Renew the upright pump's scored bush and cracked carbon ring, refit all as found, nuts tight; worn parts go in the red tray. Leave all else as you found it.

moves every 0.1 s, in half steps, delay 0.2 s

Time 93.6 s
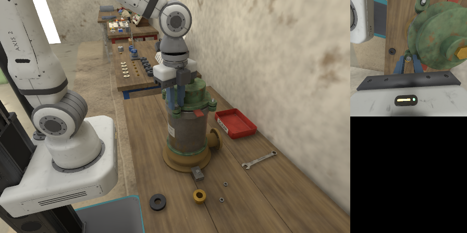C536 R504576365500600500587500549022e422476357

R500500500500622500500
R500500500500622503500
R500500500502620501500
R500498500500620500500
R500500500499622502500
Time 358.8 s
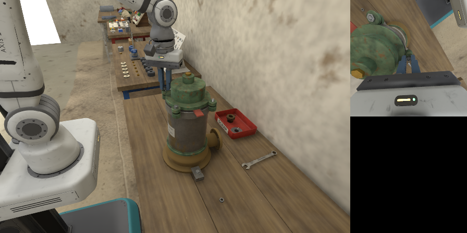C536 R495575394500600500408500539012e419477359

hold
hold
hold
hold
R500498500500452500500
R500498500500402500500
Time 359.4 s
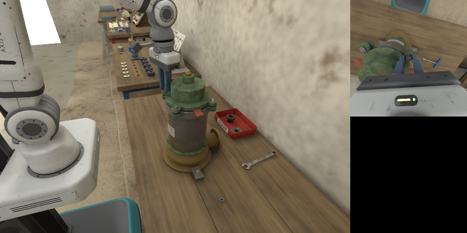C536 R495576394500600500442500582022e419477359

R500500500500380500500
R500500500502378501500
R500500500502378501500
R500500500501378498500
R500500500501378498500
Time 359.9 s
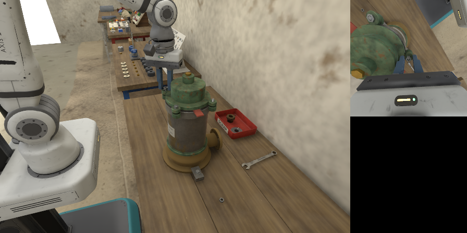C536 R495575394500600500402500518022e419477359

R499498502500378500500
R500500500500378500500
R500500500500378500500
R498500499501378498500
R500500500501378498500
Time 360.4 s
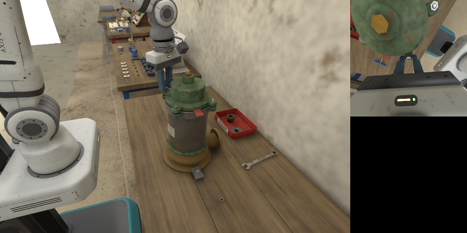C536 R495575394500600500439500420022e419477359

R500500500500378500500
R500500500500378500500
R500500500500378500500
R500498500500378500500
R500498500500378500500
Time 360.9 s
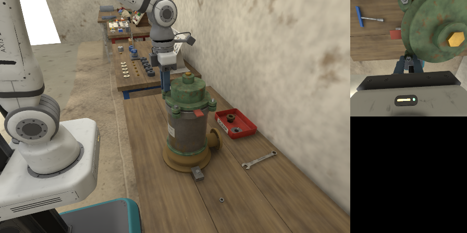C536 R495576394500600500543500410022e419477359

R500500500501378498500
R500500500501378498500
R500500500501378498500
R500500500500378500500
R500500500500378500500
